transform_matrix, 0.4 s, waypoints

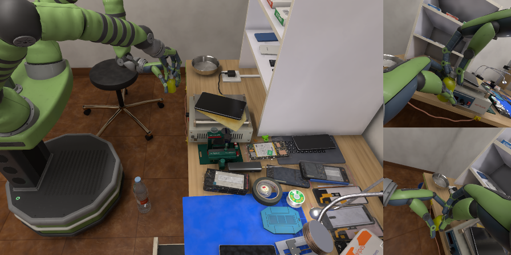R 646 11 915, 8 2 -100, 66 75 7, 25, tips 15 21 147, 23 61 144, 6 62 144. L 648 5 861, 51 -74 -45, -86 -40 -31, 38, tips 16 -15 147, 23 -68 145, 6 -68 145. Camera 708 -919 1560, 2 70 -72, 100 -3 1
right matrix: -0.750 0.656 0.079 0.646 0.659 0.752 0.017 0.011 -0.048 0.065 -0.997 0.915; gripper: 0.025; thumb: 0.015 0.021 0.147; index: 0.023 0.061 0.144; middle: 0.006 0.062 0.144
left matrix: -0.051 -0.859 0.509 0.648 -0.544 -0.403 -0.736 0.005 0.838 -0.315 -0.446 0.861; gripper: 0.038; thumb: 0.016 -0.015 0.147; index: 0.023 -0.068 0.145; middle: 0.006 -0.068 0.145

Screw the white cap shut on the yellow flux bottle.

right matrix: -0.982 0.179 0.053 0.649 0.183 0.981 0.060 0.009 -0.041 0.069 -0.997 0.915; thumb: 0.015 0.021 0.146
left matrix: -0.052 -0.860 0.508 0.648 -0.544 -0.403 -0.736 0.005 0.838 -0.314 -0.447 0.862; gripper: 0.023; thumb: 0.018 -0.032 0.147; index: 0.022 -0.053 0.140; middle: 0.006 -0.061 0.141
